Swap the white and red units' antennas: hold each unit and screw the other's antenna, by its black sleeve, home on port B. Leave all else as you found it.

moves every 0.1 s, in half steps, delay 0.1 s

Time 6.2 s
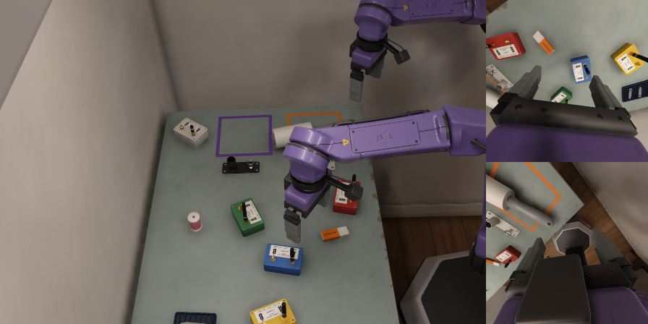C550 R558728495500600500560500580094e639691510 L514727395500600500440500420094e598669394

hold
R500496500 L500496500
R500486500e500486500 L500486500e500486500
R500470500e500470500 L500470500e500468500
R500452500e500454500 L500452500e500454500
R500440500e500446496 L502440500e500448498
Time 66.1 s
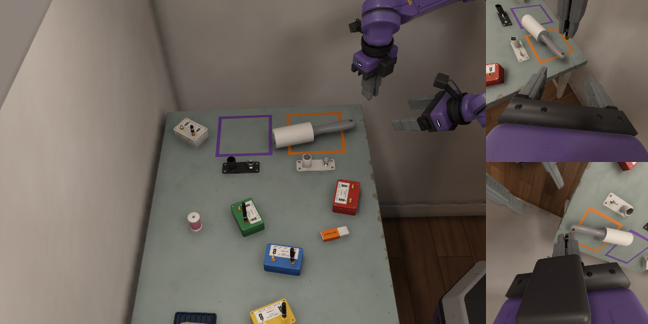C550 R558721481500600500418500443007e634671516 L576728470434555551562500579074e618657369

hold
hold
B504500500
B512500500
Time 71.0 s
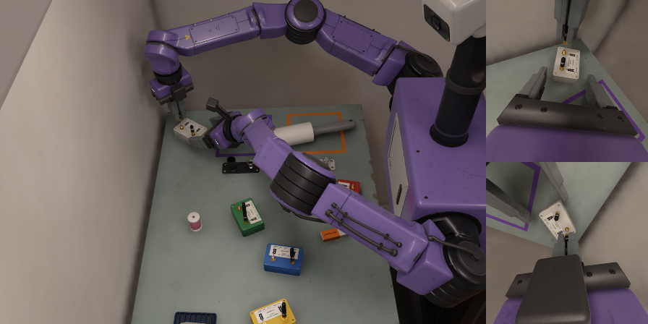C550 R437739490500600500417500444007e520683507 L452748483434555551561500579074e509680383

R500506500 L489524509e491534507
L493516507e492526503
R500502500
L498504500
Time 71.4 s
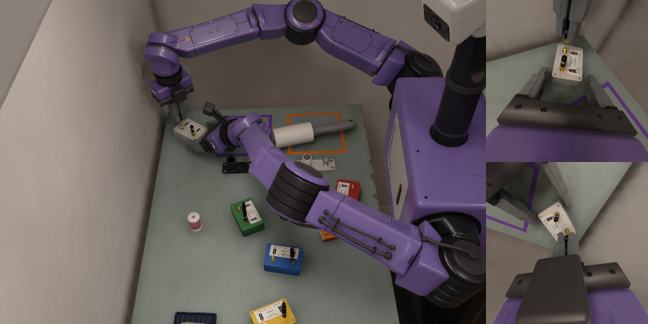C550 R437740490500600500417500444007e520683507 L449752485434555551561500579074e508686384

hold
L500500500500500500460
L500498500500500500460
L500498500500500500460
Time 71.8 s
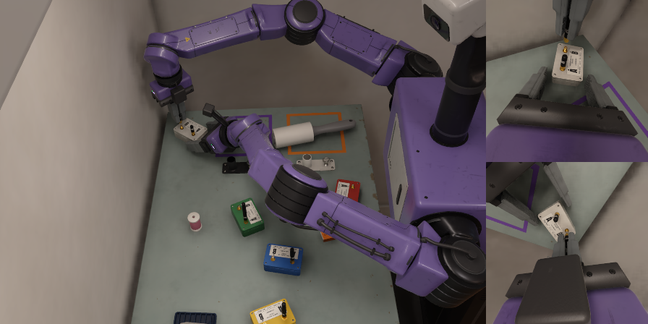C550 R437740490500600500417500444007e520683507 L449753485434555551561500579063e507687384

L500498500500500500490
L500498500500500502490
L500500500500500502490
hold
hold
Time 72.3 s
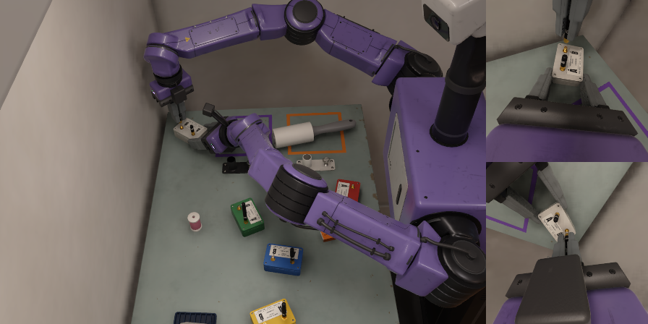C550 R437740490500600500417500444007e520683507 L449753485434555551561500579054e507687384

hold
hold
R500508502
R498514504
R498518504500500498500
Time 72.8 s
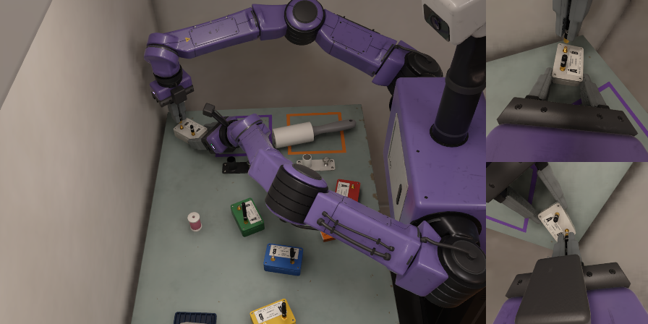C550 R437741490500600500417500444007e520683507 L449753485434555551561500579054e507687384

R500518502
R500516500
R500512500
R500508500
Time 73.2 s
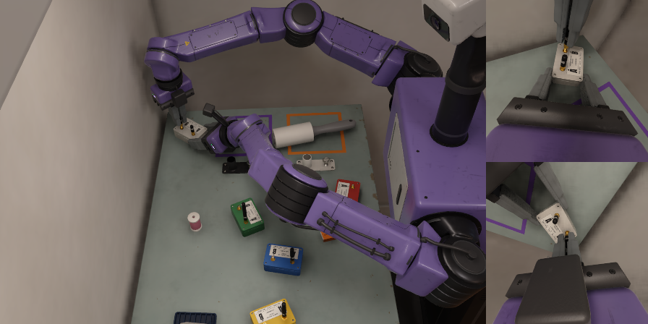C550 R437744491501600500417501444007e519685507 L449753485434555551561500579054e507687384

R500506500
hold
R500504500500506500500
R500504500500538500500
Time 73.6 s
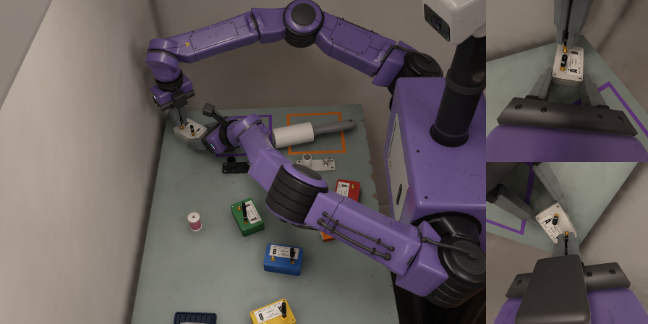C550 R437744491500600500417500444007e519685507 L449753485434555551561500579054e507687384

R500504500500576500500
R502504500500606500500
R502504500500616500500
R502504500500618498500
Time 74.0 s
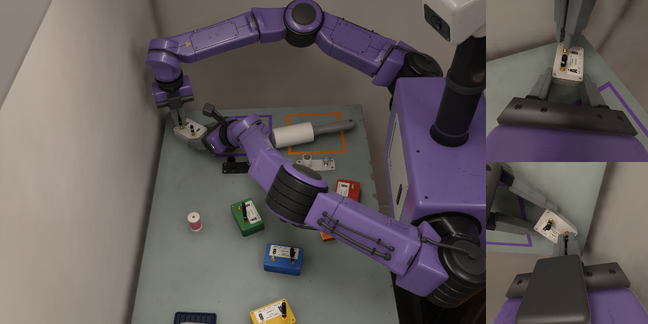C550 R437745491500600500401500485007e519685508 L449753485434555551561500579054e507687384

R502504500500618498500
R502504500502618498500
R502504500502618498500
R502504500500620498500
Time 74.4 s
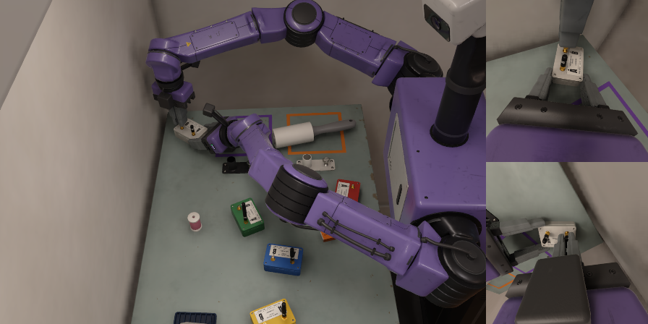C550 R437745491500600500415500553007e519686508 L449753485434555551561500579054e507687384

R502504500500620500500
R502504500500620500500
R502502500500612498500
R502498500500578498500
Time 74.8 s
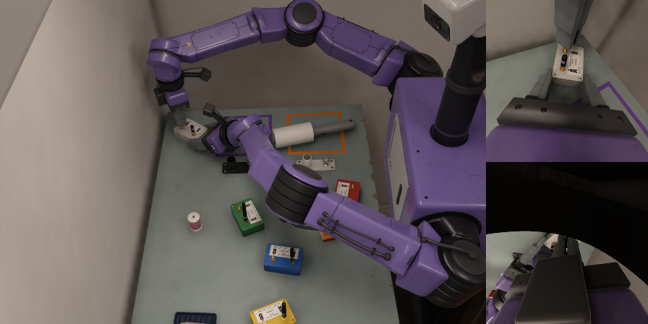C550 R438745491500600500470500596007e520686509 L449753485434555551561500579054e507687384

R502494500500542498500
R502492500
hold
R502494498
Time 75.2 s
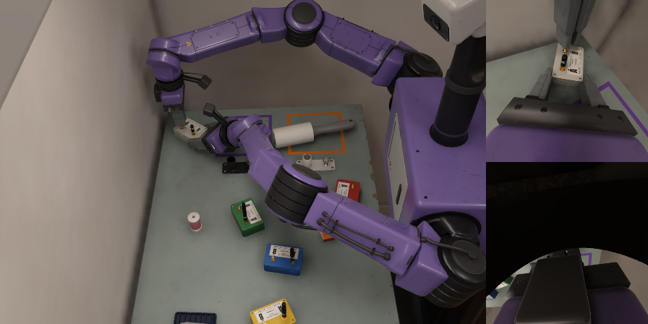C550 R438744491500600500497500600007e520686509 L449753485434554552562500579054e507687384

hold
hold
R500500500500500500500
hold
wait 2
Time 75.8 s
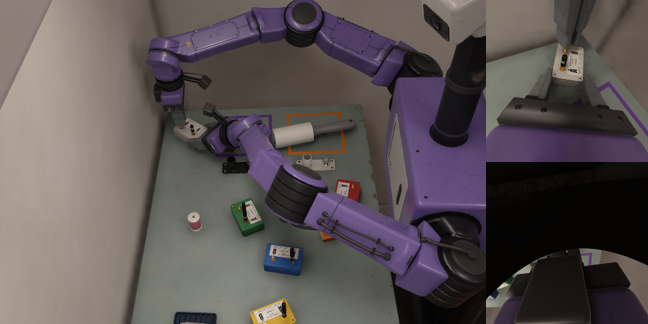C550 R437744491500600500497500600007e520686509 L449753485434554552562500579054e507687384

R500500500 L500500498
hold
hold
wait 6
R502496500500460500510
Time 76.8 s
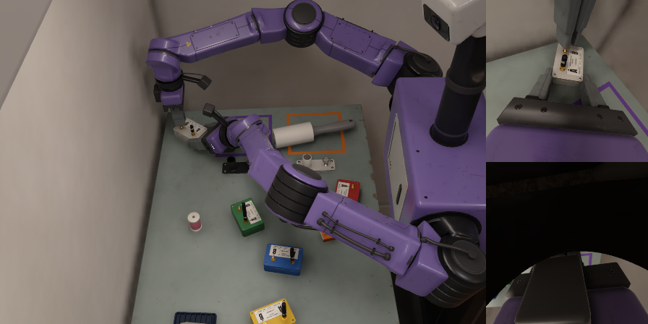C550 R437744491500600500497500600007e519686509 L449753485434555551562500579054e507687384

R502494498500420500508
R502494498500390500500
R500498498500384500500
R500500498500382500500
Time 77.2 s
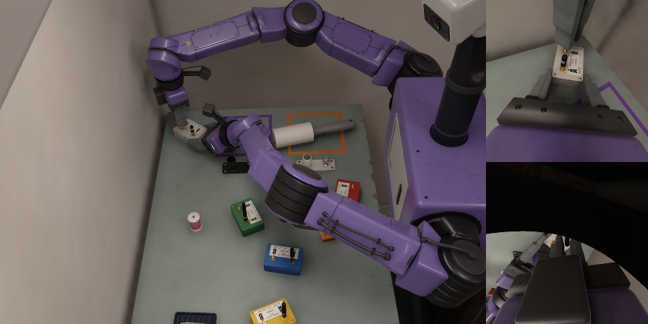C550 R438744491500600500453500588015e520686509 L449753485434555551561500579054e507687384

R500502498500382500500
R500502498500382500500
R500500500500382500500
R500500500500382500500
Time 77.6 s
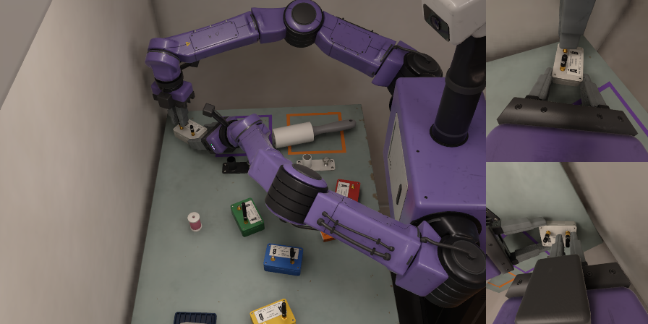C550 R437744490501600500407501536015e519686508 L449753485434555551561500579054e507687384

R500500500500382502500
R500500498500384502500
R500500498500390500500
R500500498500422500500
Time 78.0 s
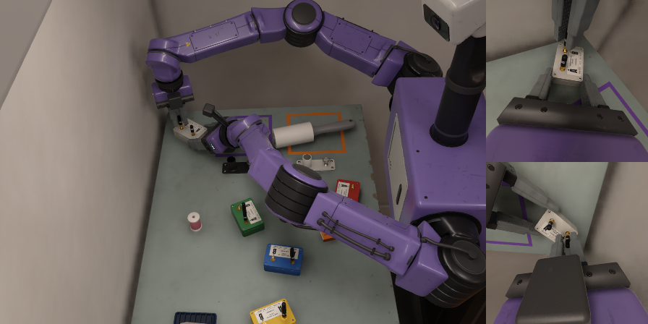C550 R437744490500600500406500466015e519685508 L449753485434555551561500579054e507687384

hold
hold
R500500500500498500484
hold
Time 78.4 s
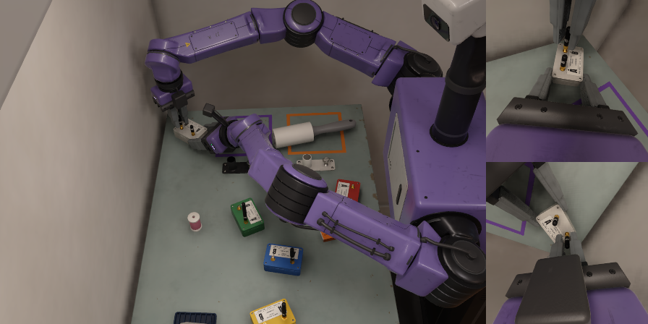C550 R437744490500600500418500443015e519685508 L449753485434555551561500579054e507687384

R500500500
hold
R500500500500508500500
R500500500500540500500
R500500500500578500500
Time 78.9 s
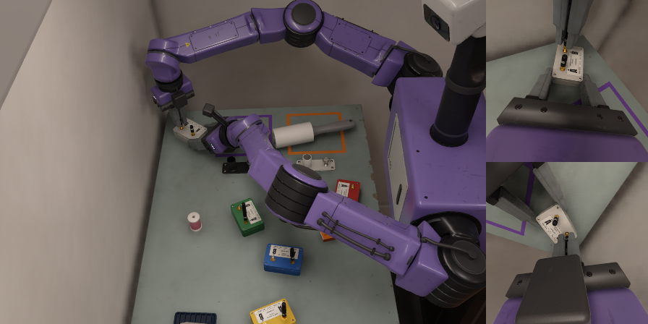C550 R437744490500600500416500446007e519685508 L449753485434555551561500579054e507687384

R500500500500604500500
R500500500500614500500
R500500500502616500500
R500500500502618498500
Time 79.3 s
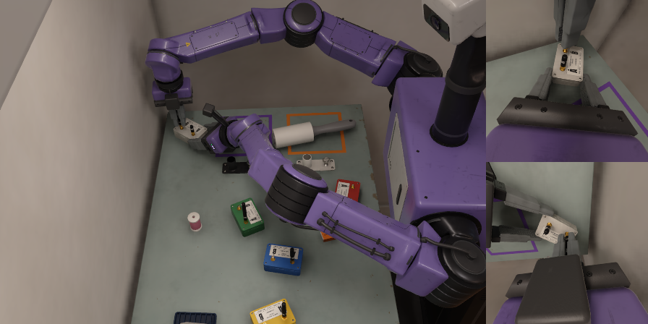C550 R437744490500600500400500503007e519686508 L449753485434555551561500579054e507687384

R502500500500618498500
R502500500500618500500
R502500500500618500500
R502500500500618498500
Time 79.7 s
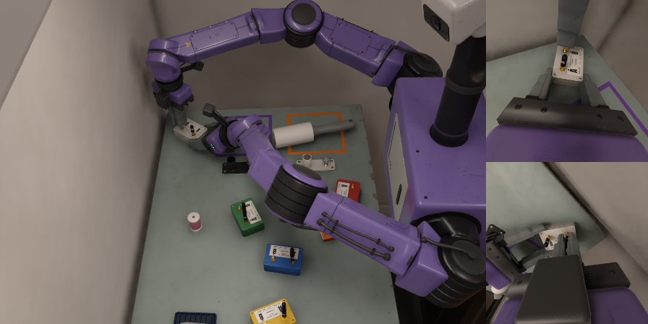C550 R437744490500600500426500568007e519686508 L449753485434555551561500579054e507687384

R502500500500618498500
R502500498500610498500
R502500498500578498500
hold
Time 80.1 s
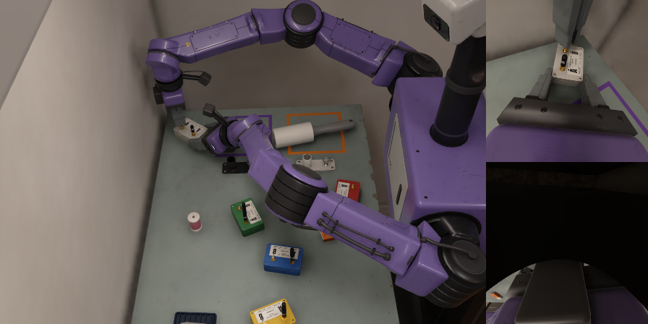C550 R437744491500600500486500599007e519686508 L449753485434555551561500579054e507687384

hold
hold
hold
R502500498500460500510
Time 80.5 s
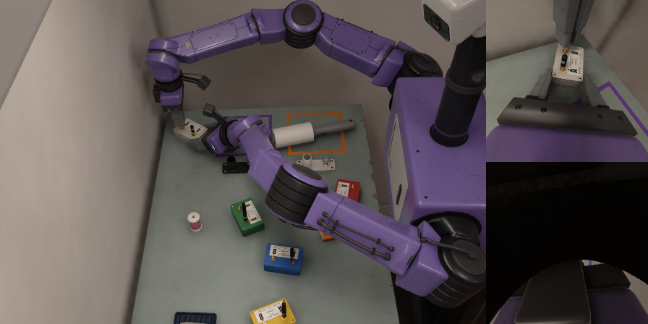C550 R437744491500600500497500600007e519686508 L449753485434555551561500579054e507687384

R502500498500420500508
R502500500500390500500
R502498500500384498500
R500498500500382500500
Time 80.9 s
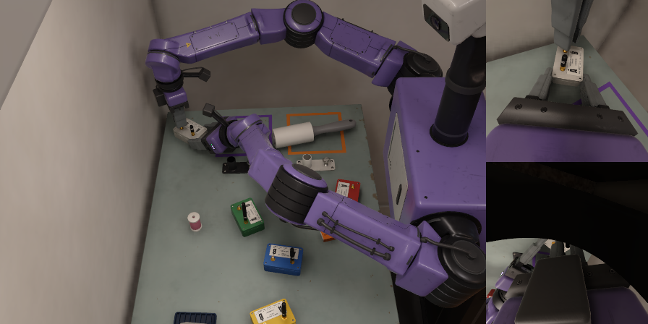C550 R437744490500600500453500588015e519686508 L449753485434555551561500579054e507687384

R500498500500382500500
R500500500500382500500
R500500500500382500500
R500500500500384500500
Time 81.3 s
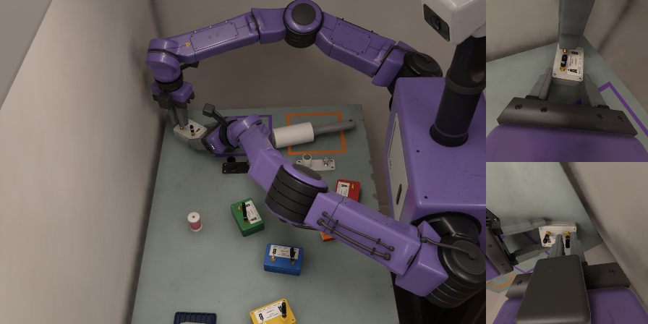C550 R437744490500600500407500536015e519686508 L449753485434555551561500579054e507687384

R500500500500384500500
R500500500500382500500
R500500500500388500500
R500498500498422500500
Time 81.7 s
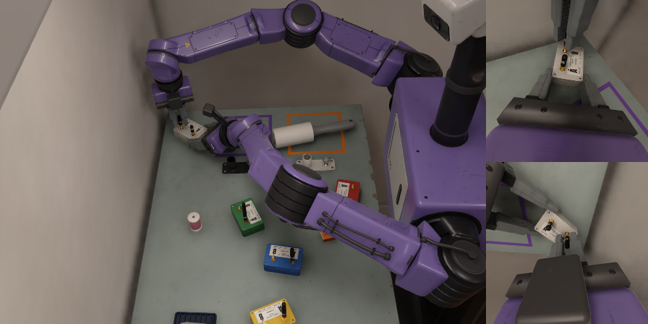C550 R437744490501600500406501466015e519686508 L449753485434555551561500579054e507687384

R500498500498460500500
hold
R500500500500498500484
hold
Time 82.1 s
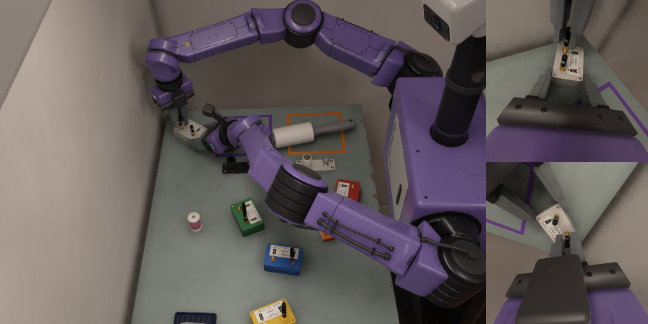C550 R437744490501600500418500443015e519686507 L449753485434555551561500579054e507687384

hold
hold
R500500500500508500500
R500500500502540500500
R500500500502578500500
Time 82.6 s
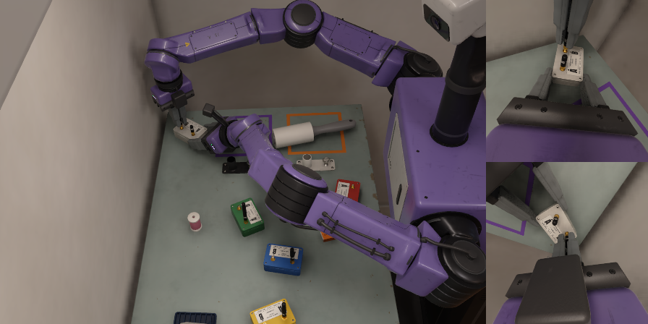C550 R437744490501600500416500446007e519686507 L449753485434555551561500579054e507687384

R500500500502604500500
R500500500500614500500
R500500500500616500500
R500500500502618500500
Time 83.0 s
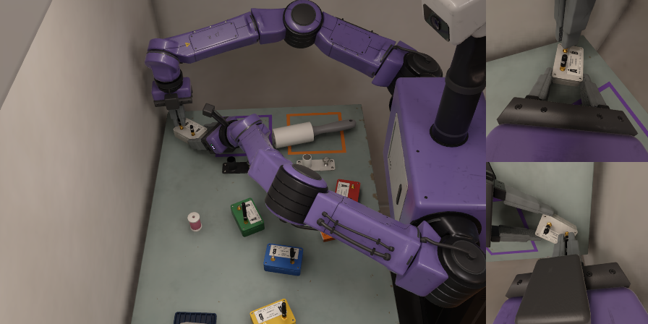C550 R437744490500600500400500503007e519686508 L449753485434555551561500579054e507687384

R502500500502618500500
R502500500502618500500
R502500500500618498500
R500500498500618498500
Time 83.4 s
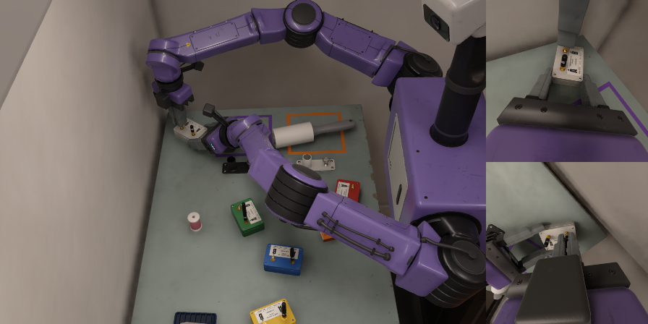C550 R437744490500600500426500568007e519686508 L449753485434555551561500579054e507687384

R500500498500616498500
R502500498500610500500
R502500500500578500500
R502500500
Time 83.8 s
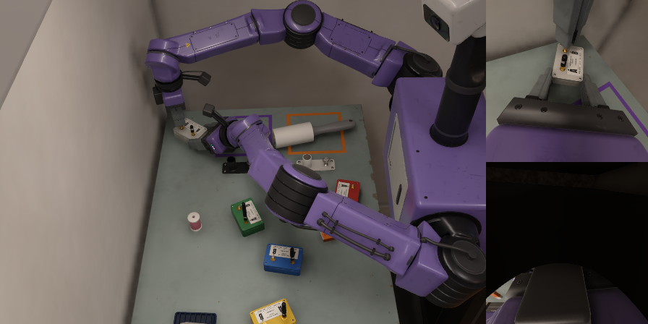C550 R437744490500600500486500599007e519687508 L449753485434555551561500579054e507687384

R502500500500512498500
hold
hold
R502500498500460500510
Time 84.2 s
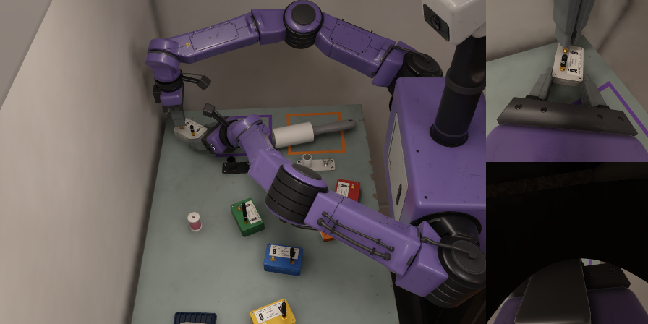C550 R437744491500600500496500600007e519687508 L449753485434555551561500579054e507687384

R502500498500422500509
R500500500500392500500
R500498500500384500500
R500498500500382500500
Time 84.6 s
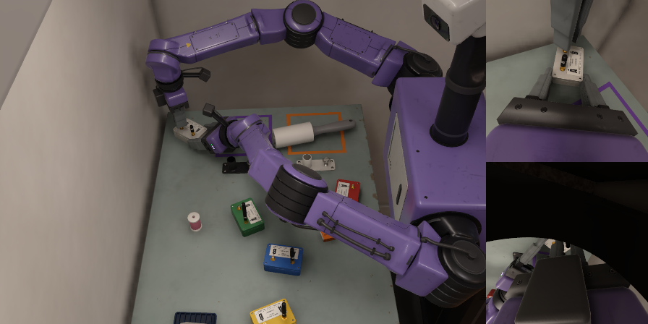C550 R437745490500600500453500588016e519686508 L449753485434555551561500579054e507687384

R500498500500382500500
R500500500500382500500
R500500500500382500500
R500500500500382500500
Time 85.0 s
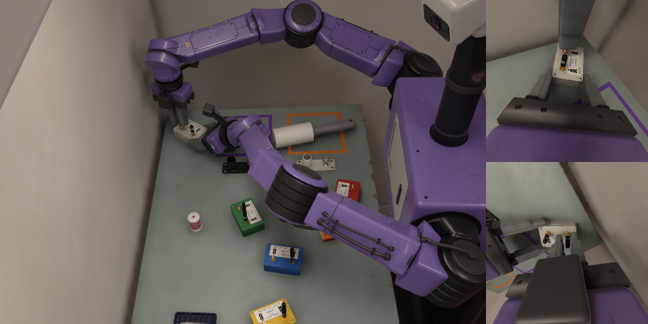C550 R437744490500600500407500536016e519686508 L449753485434555551561500579054e507687384

R500500500500384500500
R500500500500384500500
R500500500500390500500
R500500500500422500500
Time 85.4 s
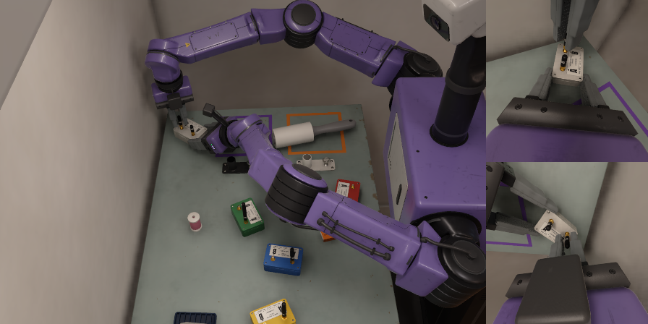C550 R437744490501600500406501467016e519686508 L449753485434555551561500579054e507687384

R500498500500460500500
hold
R500498500500498500484
hold
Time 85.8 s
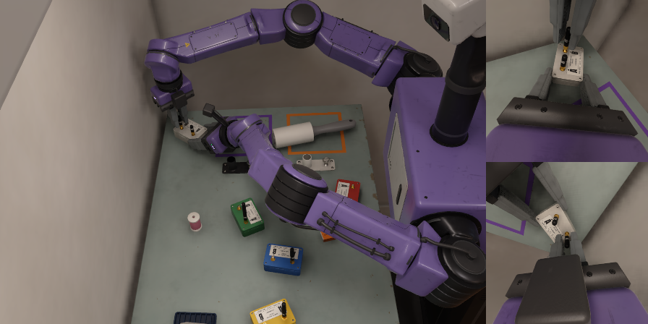C550 R437744490501600500418501443016e519686507 L449753485434555551561500579054e507687384

hold
hold
R500500500500506500500
R500500500500540500500
R500500500500578500500
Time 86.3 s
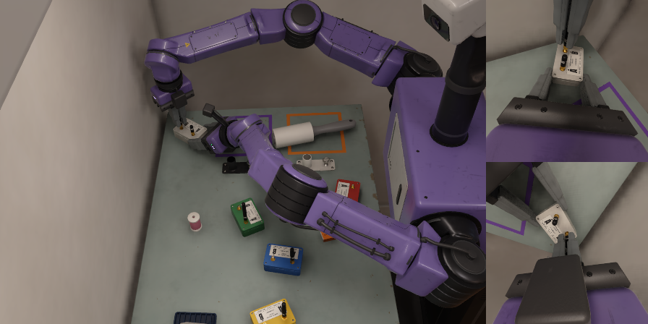C550 R437744490501600500416501445007e519686507 L449753485434555551561500579054e507687384

R500500500500606500500
R500500500500614500500
R500500500500616500500
R502500500502616500500
